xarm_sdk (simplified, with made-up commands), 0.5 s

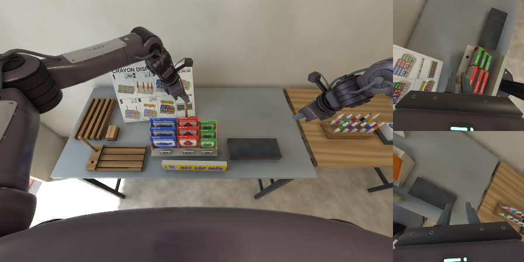R 512 -400 290, 38 0 -92, 52 -83 21, 34. L 620 44 262, 11 -39 -92, -96 -27 0, 11. Base. Head 0 57. Camera 127 -2 774, 54 0 -84, 0 -100 0
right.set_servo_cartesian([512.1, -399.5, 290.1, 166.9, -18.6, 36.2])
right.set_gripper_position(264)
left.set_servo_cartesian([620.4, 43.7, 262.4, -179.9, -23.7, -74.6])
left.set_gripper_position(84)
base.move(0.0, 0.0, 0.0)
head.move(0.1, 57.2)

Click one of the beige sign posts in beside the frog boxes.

right.set_servo_cartesian([511.8, -399.4, 290.2, 166.9, -18.6, 36.2])
left.set_servo_cartesian([609.8, -43.7, 258.2, -180.0, -23.9, -74.5])
left.set_gripper_position(2)
base.move(0.0, -0.2, 0.0)
